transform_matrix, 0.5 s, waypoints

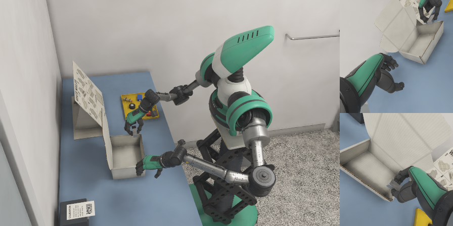R 497 -82 968, -4 0 -100, 100 6 -4, 16, tips 16 33 122, 23 65 124, 6 63 124, -10 42 56, -22 42 51. L 480 235 1001, 14 -10 -99, -81 56 -17, 52, tips 15 -13 124, 21 -80 125, 4 -80 125, -13 -81 121, -28 -83 109. Base. Camera 659 1248 2150, -20 -76 -62, -97 23 3
right matrix: -0.056 0.998 -0.041 0.497 0.998 0.056 -0.002 -0.082 0.001 -0.041 -0.999 0.968; gripper: 0.016; thumb: 0.016 0.033 0.122; index: 0.023 0.065 0.124; middle: 0.006 0.063 0.124; ring: -0.010 0.042 0.056; little: -0.022 0.042 0.051
left matrix: -0.570 -0.810 0.137 0.480 -0.822 0.561 -0.098 0.235 0.002 -0.168 -0.986 1.001; gripper: 0.052; thumb: 0.015 -0.013 0.124; index: 0.021 -0.080 0.125; middle: 0.004 -0.080 0.125; ring: -0.013 -0.081 0.121; little: -0.028 -0.083 0.109
base: 0.000 0.000 0.000

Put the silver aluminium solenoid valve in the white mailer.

right matrix: 0.053 0.971 -0.233 0.515 0.999 -0.051 0.014 -0.047 0.001 -0.233 -0.972 0.889; gripper: 0.001; thumb: 0.019 0.065 0.107; index: 0.021 0.045 0.117; middle: 0.005 0.047 0.116; little: -0.021 0.041 0.051
left matrix: -0.570 -0.810 0.136 0.480 -0.822 0.561 -0.099 0.235 0.004 -0.169 -0.986 1.001
